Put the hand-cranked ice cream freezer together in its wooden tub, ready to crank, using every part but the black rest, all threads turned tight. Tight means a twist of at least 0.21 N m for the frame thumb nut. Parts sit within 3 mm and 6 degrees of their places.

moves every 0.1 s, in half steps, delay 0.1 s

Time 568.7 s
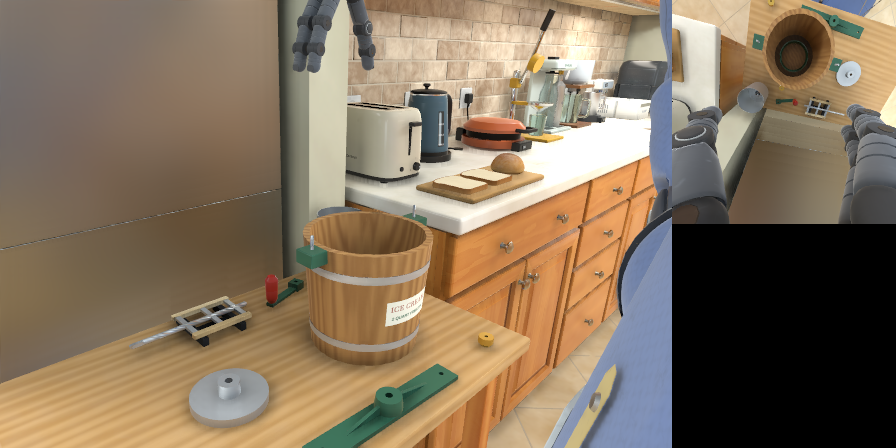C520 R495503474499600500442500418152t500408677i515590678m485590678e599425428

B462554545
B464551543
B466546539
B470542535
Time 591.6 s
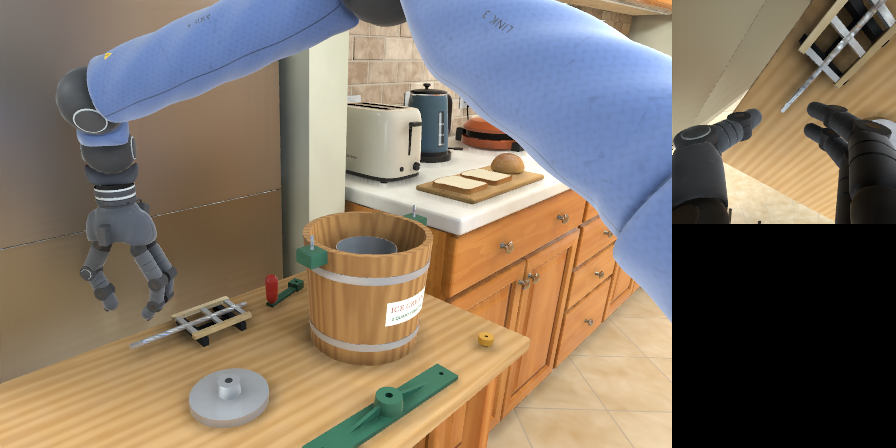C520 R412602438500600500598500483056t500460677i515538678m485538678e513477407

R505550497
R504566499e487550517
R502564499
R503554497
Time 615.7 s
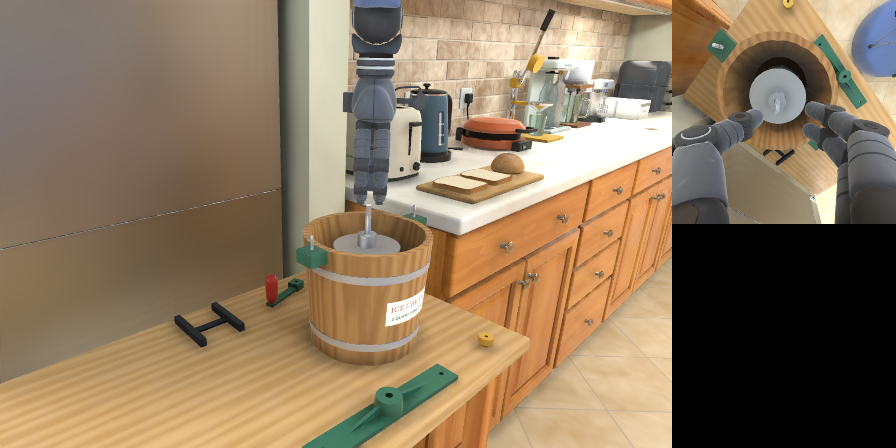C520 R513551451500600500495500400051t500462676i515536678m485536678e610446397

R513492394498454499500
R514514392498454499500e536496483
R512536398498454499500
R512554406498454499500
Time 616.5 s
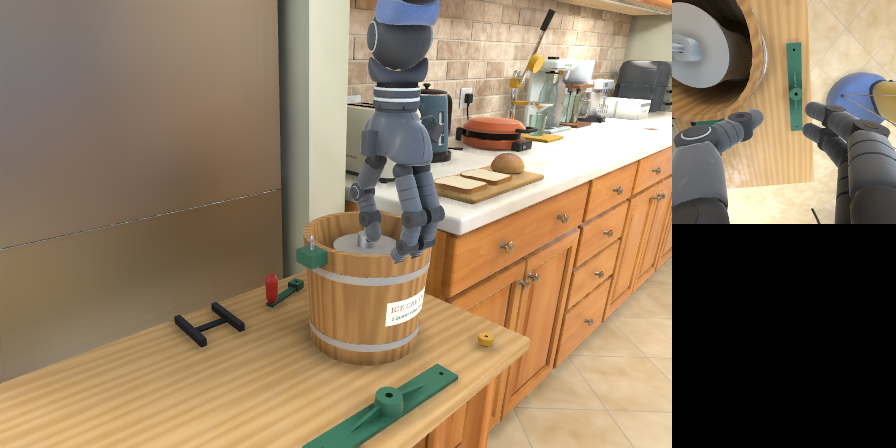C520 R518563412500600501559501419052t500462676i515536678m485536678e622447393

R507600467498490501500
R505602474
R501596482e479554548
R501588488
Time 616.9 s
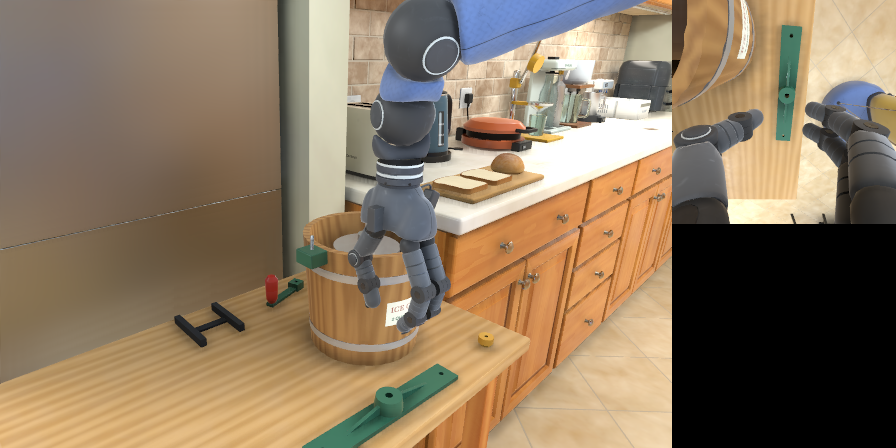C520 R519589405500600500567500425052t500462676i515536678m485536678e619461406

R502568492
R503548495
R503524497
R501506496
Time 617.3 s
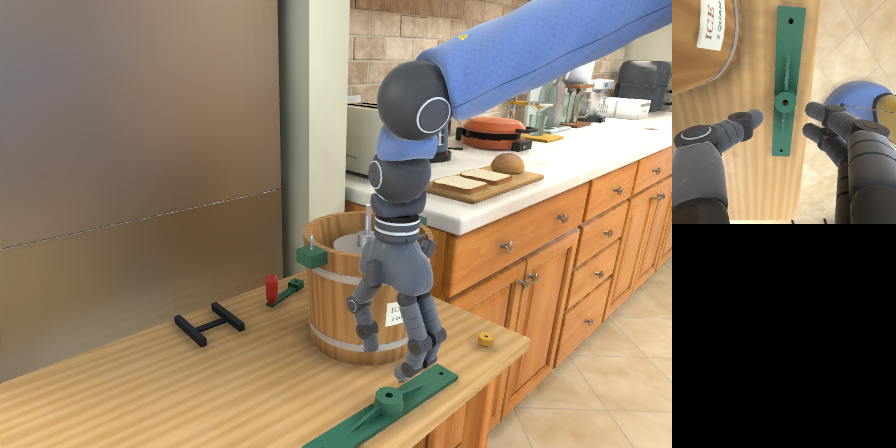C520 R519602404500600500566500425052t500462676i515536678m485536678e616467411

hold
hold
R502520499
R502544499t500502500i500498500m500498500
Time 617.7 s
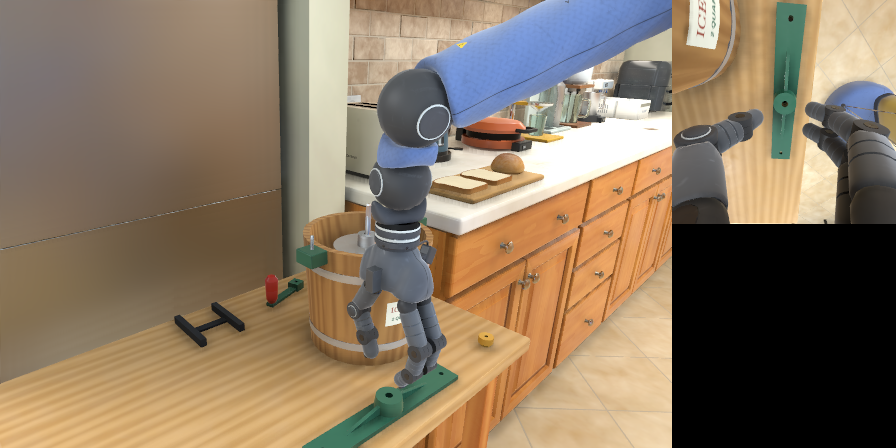C520 R519603404500600500566500425052t500462676i515536678m485536678e616468411

R502556499t500501500i500500501m500499500
R502554499t500502500i500498500m500498500
R501544496t500500501i500501500m500501500
R501532496m500501500
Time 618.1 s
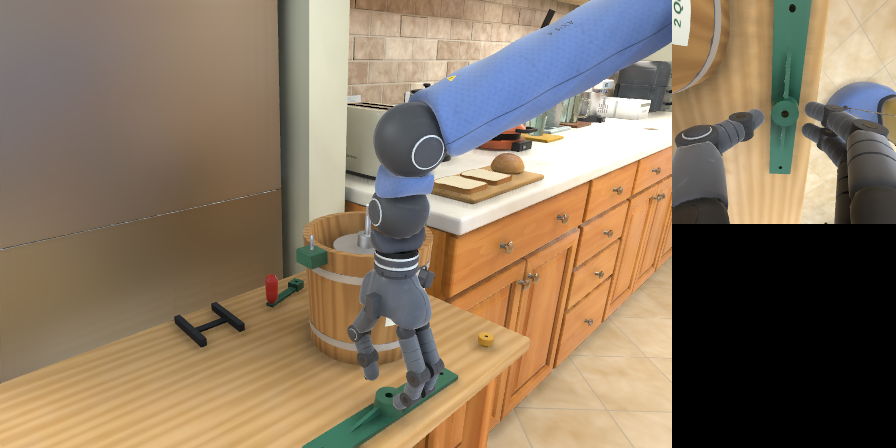C520 R519615404500600499566500425050t500463676i515535678m485535678e613476417

R501514498i500501500m500501500e494512507
R501502498
hold
hold
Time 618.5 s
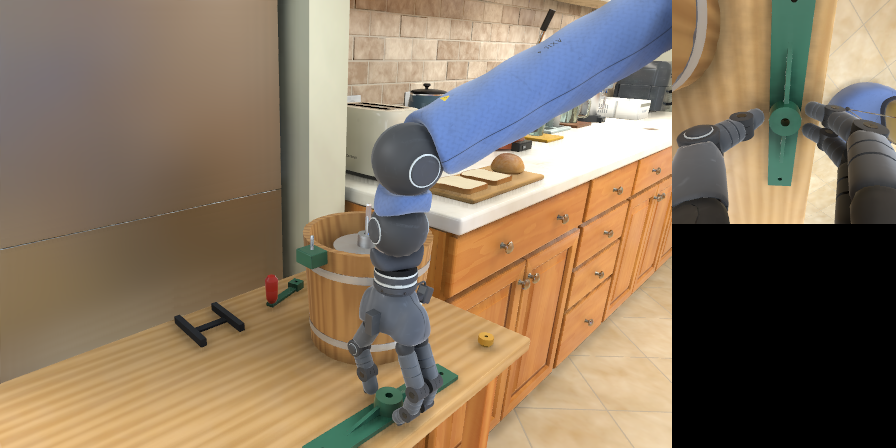C520 R519620404500600500566500425050t500463677i515536678m485536678e612478419

hold
hold
Rt500506499i500495500m500495500
hold
R502496499t500506500
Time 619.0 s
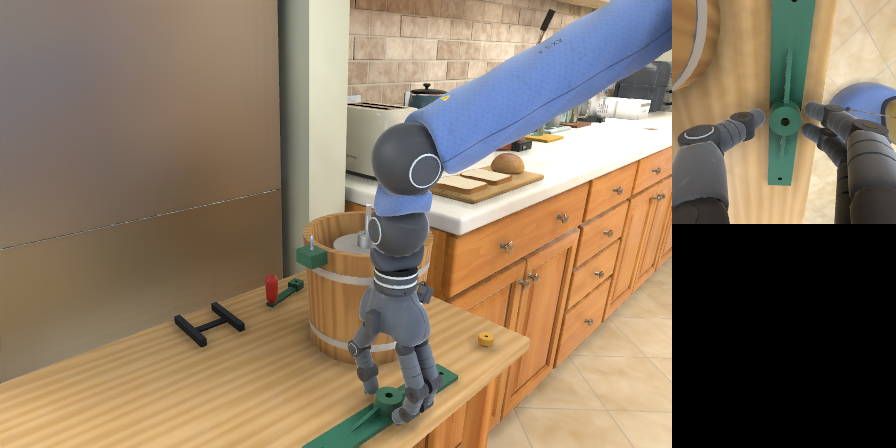C520 R519620404500600500566500425046t500466677i515534678m485534678e612479419

Rt500504500i500495500m500495500
Rt500504500i500496500m500495500
R501498498t500501500i500496500
Rt500499500i500496500m500495500
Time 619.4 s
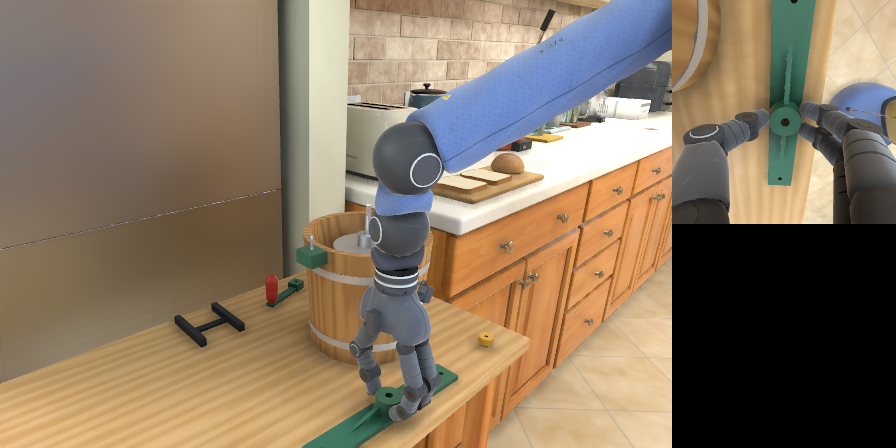C520 R519620404500600500566500425036t500470677i515528678m485528678e612478418

Rt500499500i500496500m500501500
Ri500496500m500501500
Rt500505499i500498499m500496499
Rt500515496i500491497m500489497
Rt500516495i500490497m500488497
R501488498t500516494i500488496m500487496
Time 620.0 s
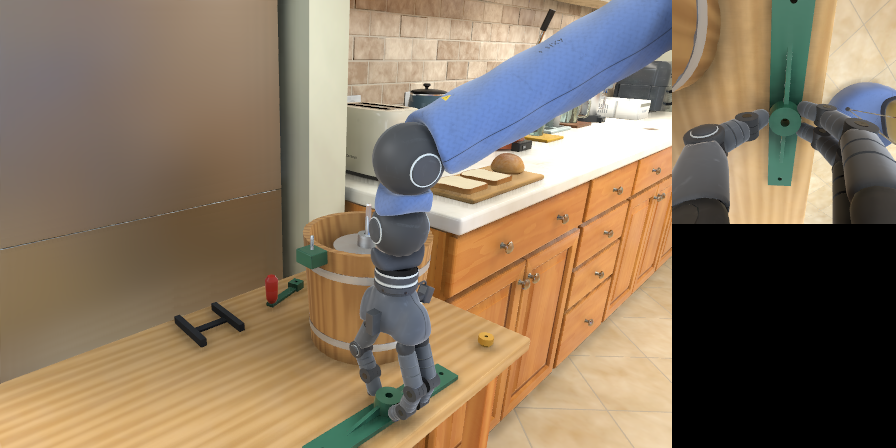C520 R519620404500600500566500425033t500471676i515525678m485526678e612479419

R501474496t500516494i500487496
R499454496500502500500t500517494m500486496
R499436496500504500500t500520493i500485495m500483495
R499418498500508500500t500522492i500483494m500482494
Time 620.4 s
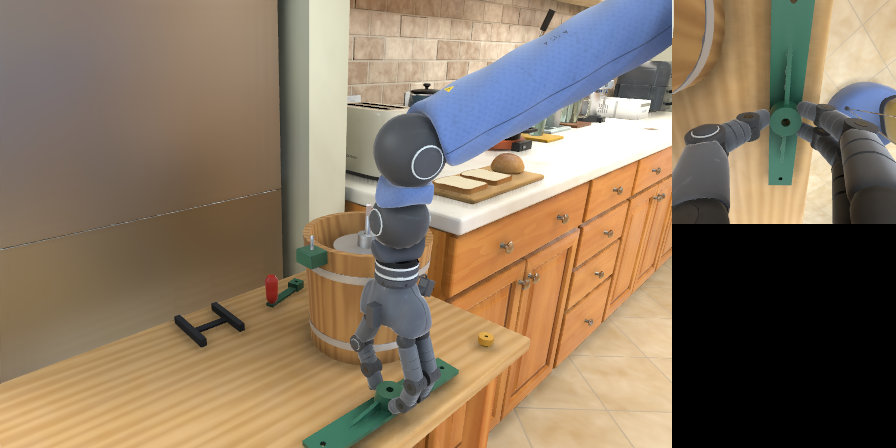C520 R519614404500600500566500424031t500472676i515525678m485526678e614473415

R501404498500514500500t500523491i500482494m500481493
R500394500501518498500
R499390502501518498500
R497390512500518500500e523448452
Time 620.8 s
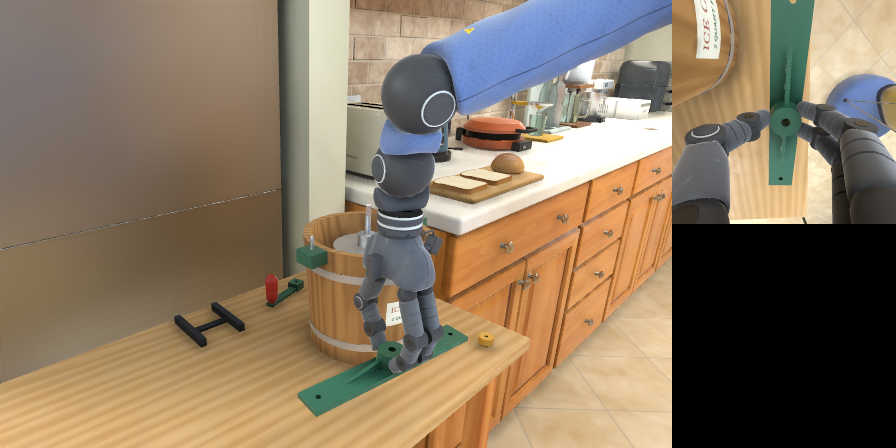C520 R519596404500600500558500419030t500472676i515525678m485526678e619464408

R496390524500520500500e521450452
R496394538500518500500e511456457
R493402552500514500500e503462466
R491412566500508500500e491466473
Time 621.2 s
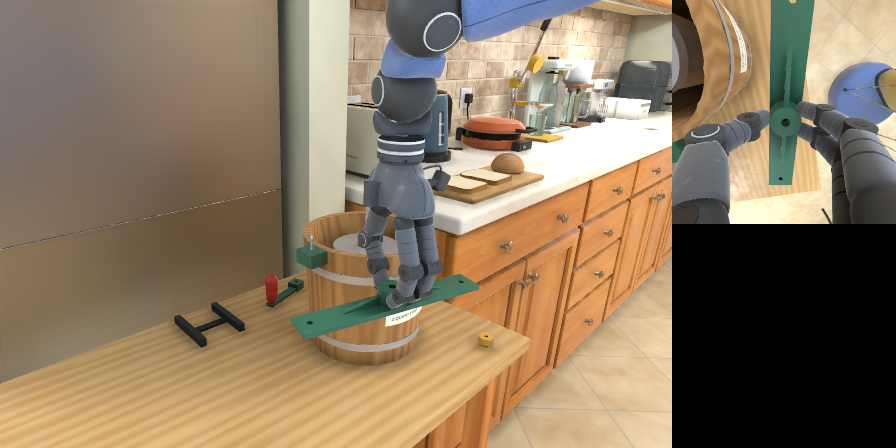C520 R519574409500600500547500412030t500472676i515525678m485526678e623453397

R490422576500504500500e481468478
R491430582
R489438588
R488448592
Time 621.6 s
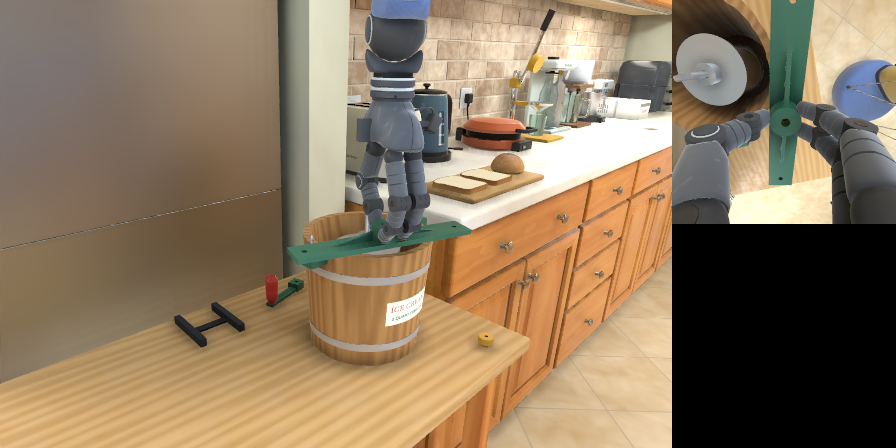C520 R517557425500600499543499410030t500472676i515525678m485526678e620445392

R488458592
R492470587
R492482577
R494494561
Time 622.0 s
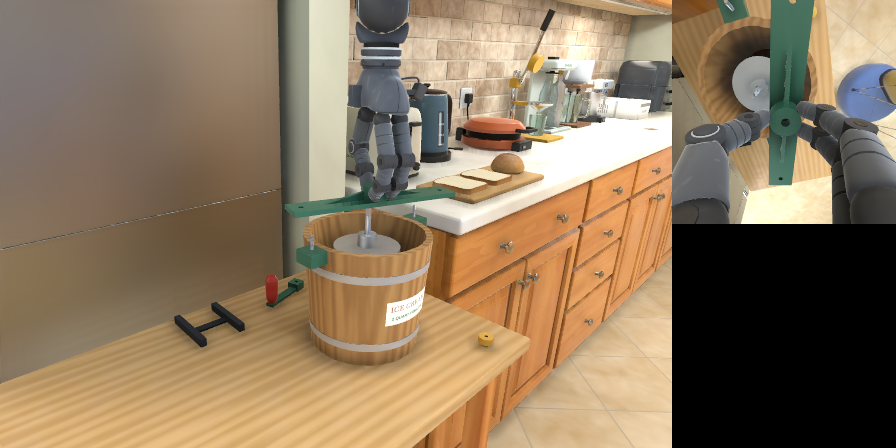C520 R514549446500600499543499410030t500472676i515525678m485526678e610441392

R495506542
R498508524
hold
hold
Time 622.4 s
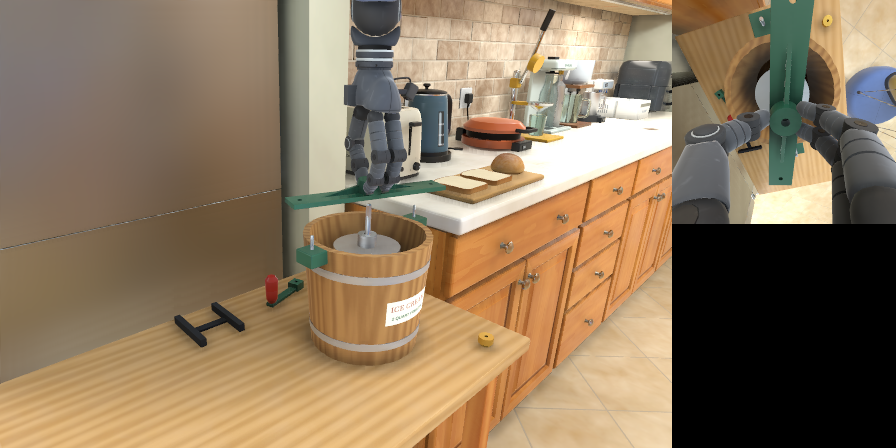C520 R513550457500600499543499410030t500472676i515525678m485526678e604442395

hold
hold
R501494498500498500500
R501496498500488500500
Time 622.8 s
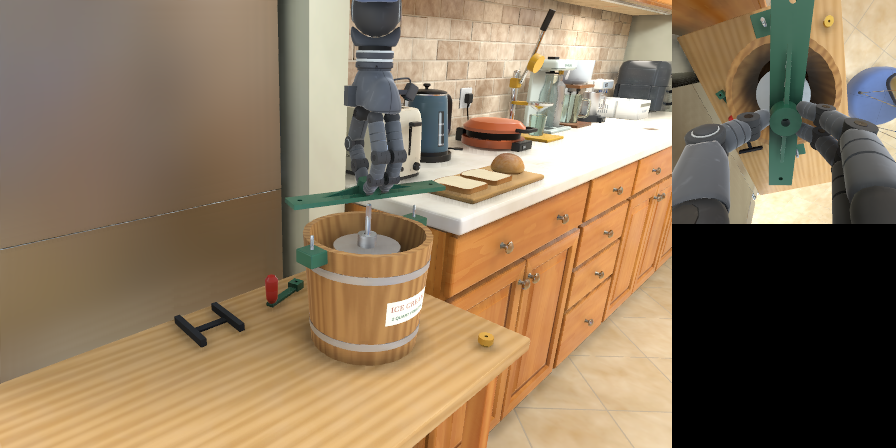C520 R513550457500600500543500410030t500472676i515525678m485526678e605442395

R501498498498480499500
R501498498498474499500
R501500498498474499500
R502500499499474498500
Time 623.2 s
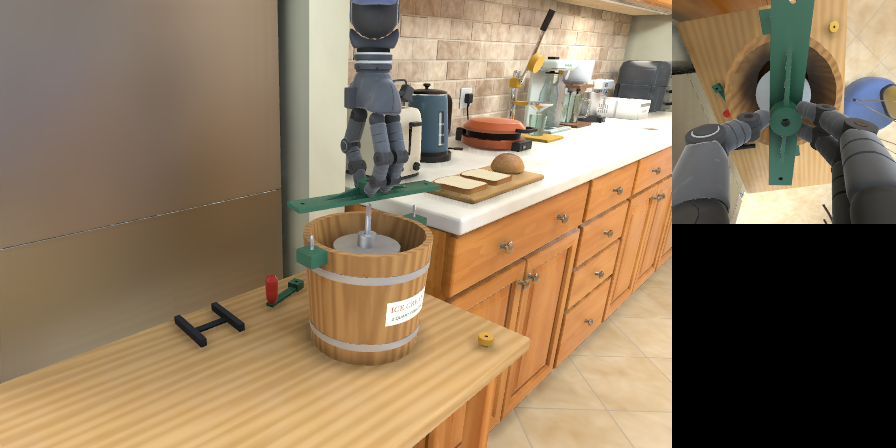C520 R513551457500600499555499416030t500472676i515525678m485526678e603441394

R501498498498476499500
R499500498500484500500
R503504497
R503504497500500500500
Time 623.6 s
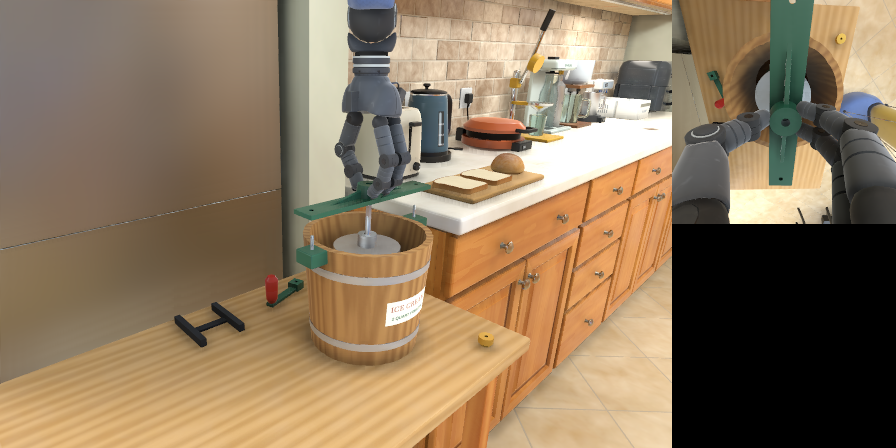C520 R512553457502600498568497426030t500472676i515525678m485526678e600440394

R501504498
R501504498
R501504496
R501504496
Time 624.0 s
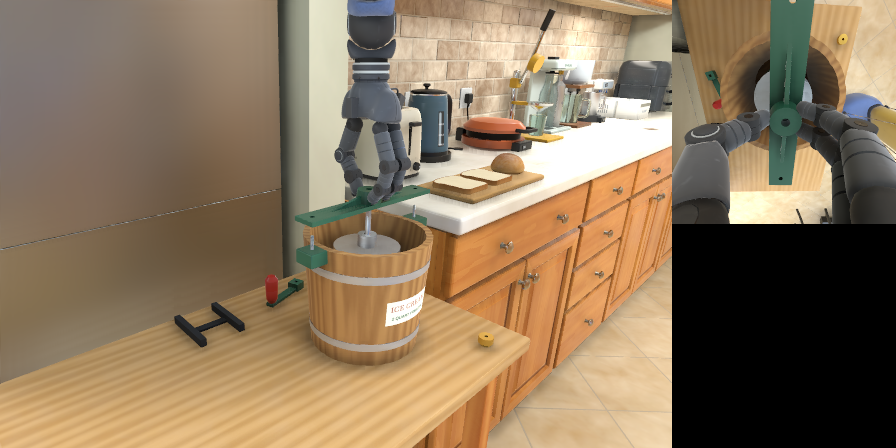C520 R513555457502600498568497427030t500472676i515525678m485526678e600441395

R501504496
R503506497
R502506499
R501504498
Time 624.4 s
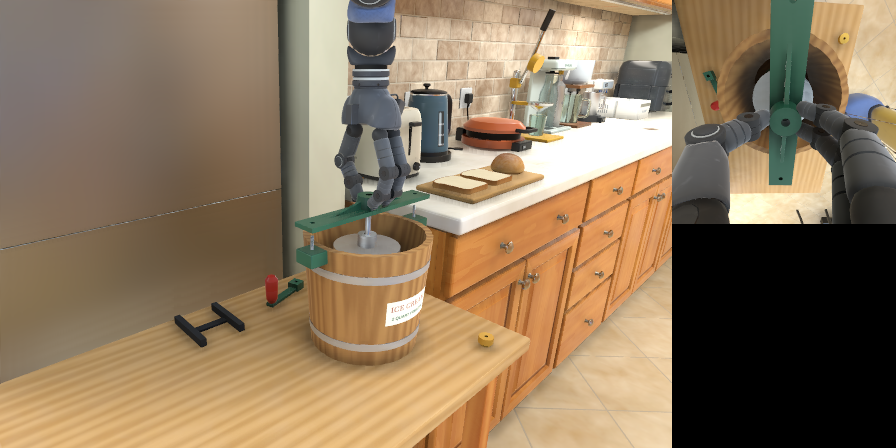C520 R513558457502600498568497426030t500472676i515525678m485526678e601443396

R501502496
R501504496
R501504496
R501504496
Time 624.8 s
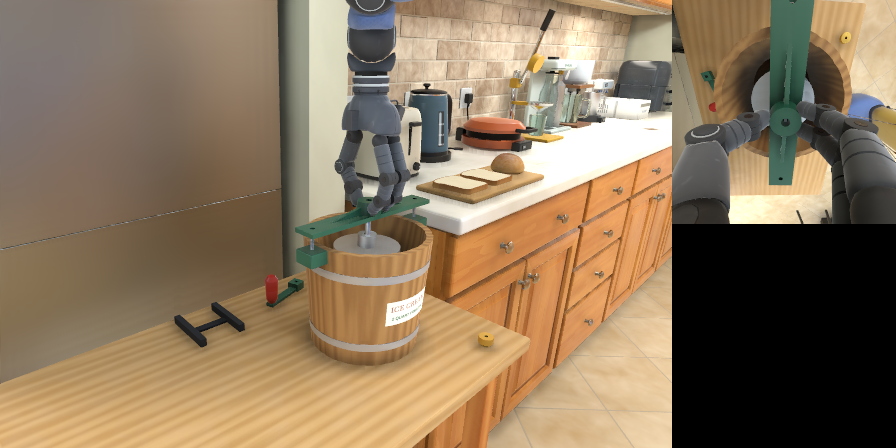C520 R513560457502600498568497426030t500472676i515525678m485526678e601443397

R501504496
R501506496
R501506498
R502504499
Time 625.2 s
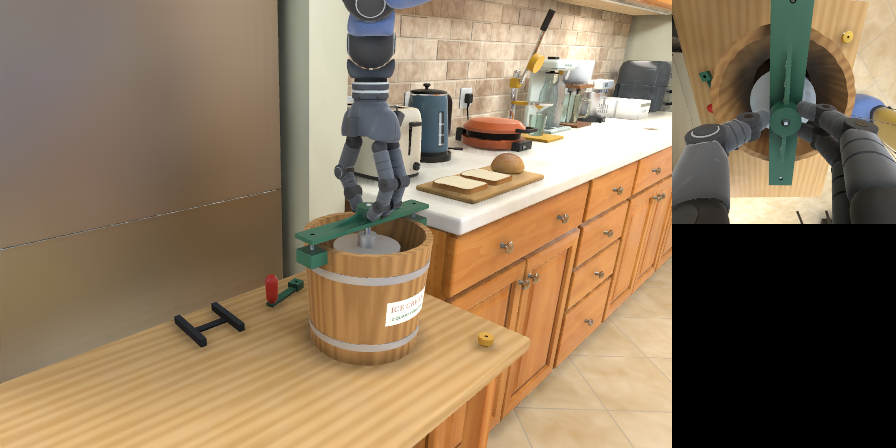C520 R513563457502600498568497426030t500472676i515525678m485526678e601445398

R503504497
R501504496
R501504496
R501504498
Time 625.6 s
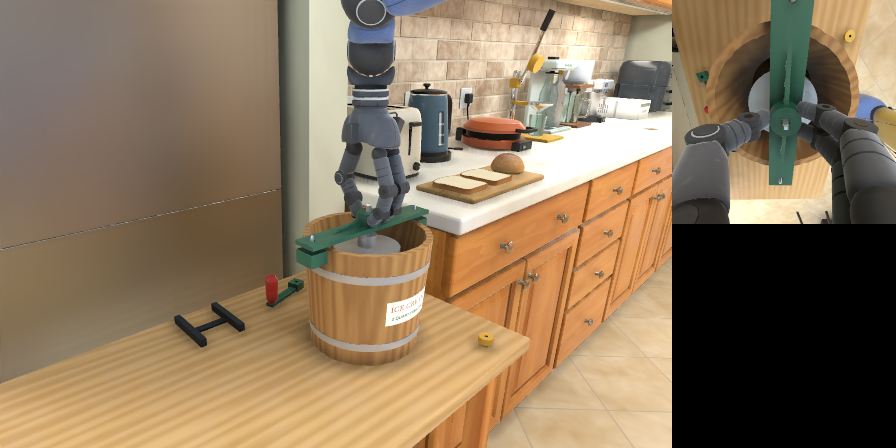C520 R513565457502600498568497426030t500472676i515525678m485526678e601446399

R501504498
R501502496
R501492496
hold
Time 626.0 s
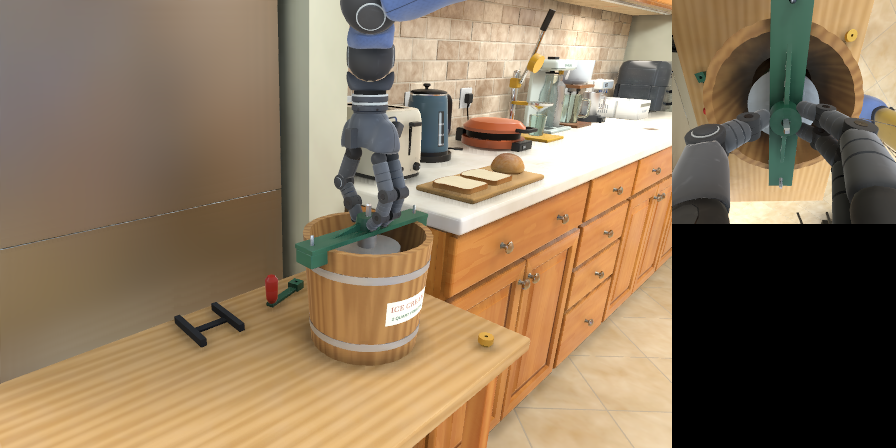C520 R513567457502600498568497426030t500472676i515525677m485526678e602447400

R501494498
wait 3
Rt500519493i500485494m500483494
Rt500508498i500493498m500493498
Rt500499500i500501500m500501500
Rt500498500i500502500m500502500
Rt500497500i500503500m500503500
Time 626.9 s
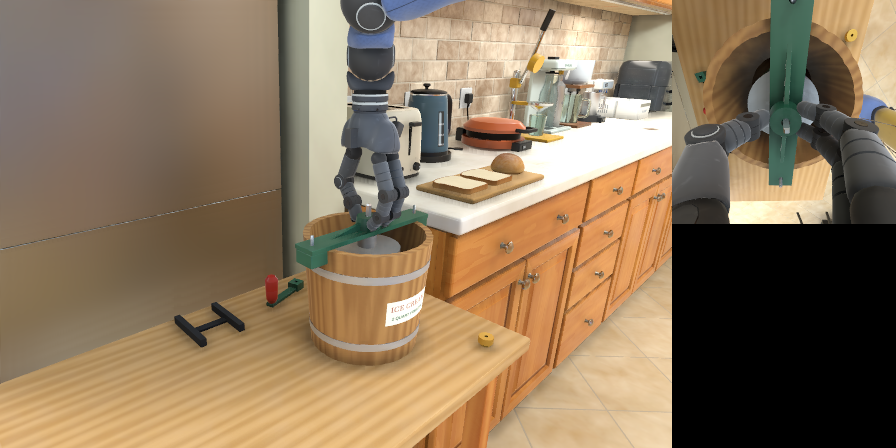C520 R513567457502600498568497426032t500471676i515525678m485527678e602447400

R503494497t500497500i500504500m500504500
R503476497t500492500i500509500m500508500
R502452499t500494500
R505426497i500506500
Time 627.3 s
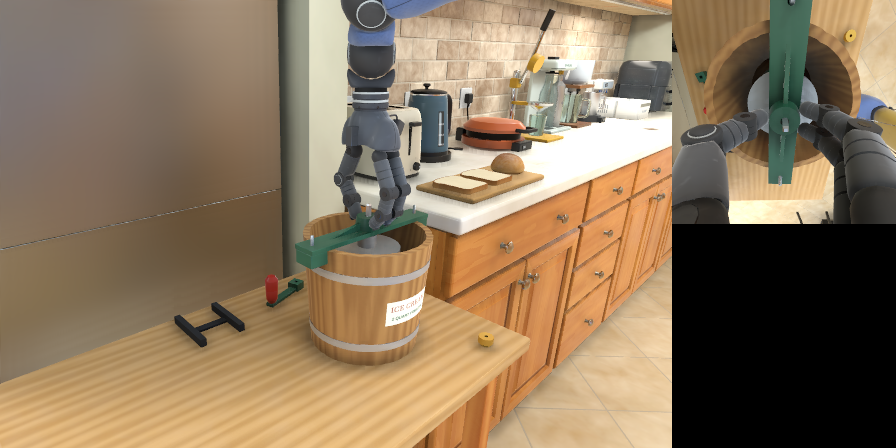C520 R513565457502600498568497426042t500467676i515530678m485531678e602446399

R514414493
R546424489t500499500m500501500
R582448488
R601474485
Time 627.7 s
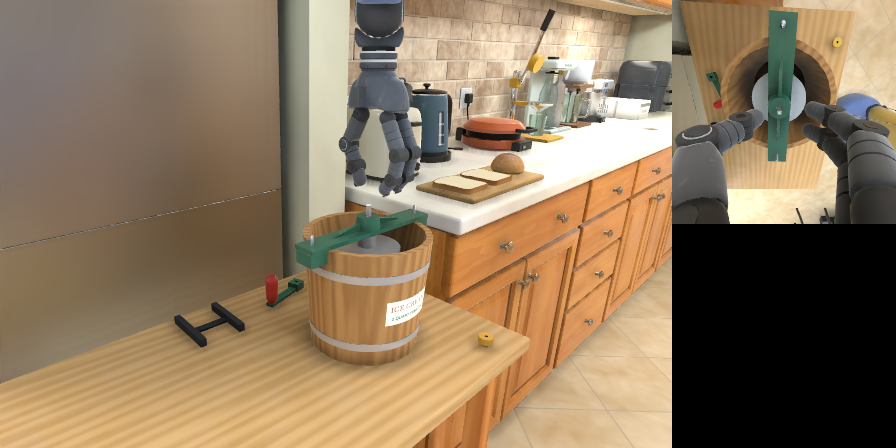C520 R517549456502600498568498426051t500463676i515536678m485536678e605438391

R605496484
R604516484
R599534485501498498500
R591550485501490498500
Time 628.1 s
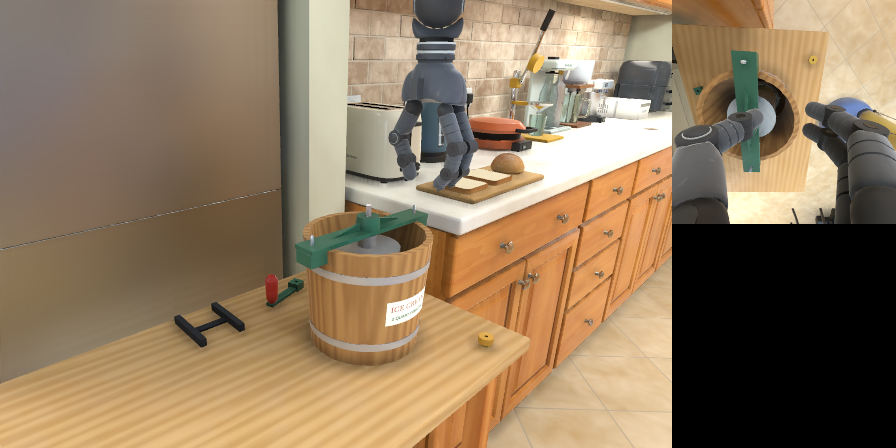C520 R540548454501600498568498426052t500462676i515536678m485536678e623439383

R582564487501480498500
R570576487500468500500
R559584489500460500500
R548592490502456501500
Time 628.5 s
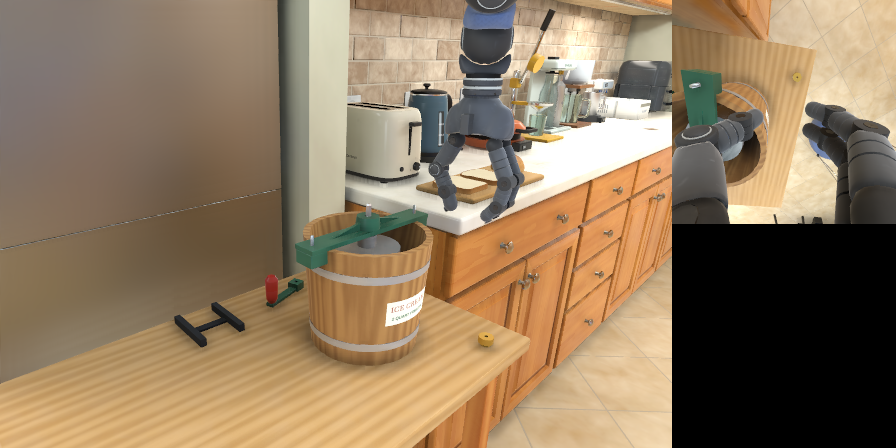C520 R557562451501600498578498437052t500462676i515536678m485536678e637444381

R539596492502456501500
R529598493502458501500
R522598493502458501500
R514594493501460502500
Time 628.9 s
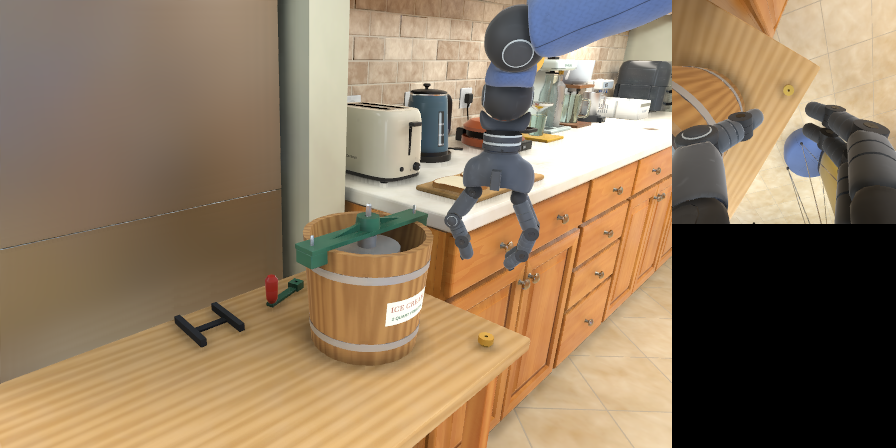C520 R566584450501600499594499466052t500462676i515536678m485536678e642451384

R510584494501464502500
R505566497502472501500
R502548499502480501500
R501524496500488500500
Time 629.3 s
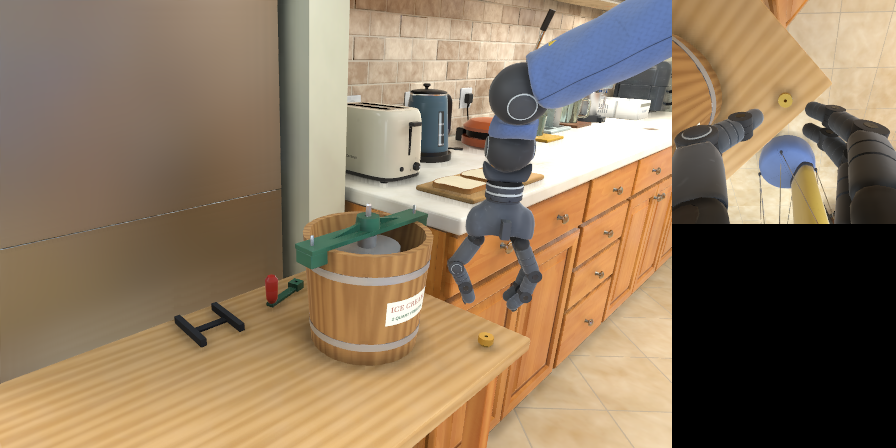C520 R568603450500600500600500492052t500462676i515536678m485536678e642458390

R501504496
hold
hold
hold
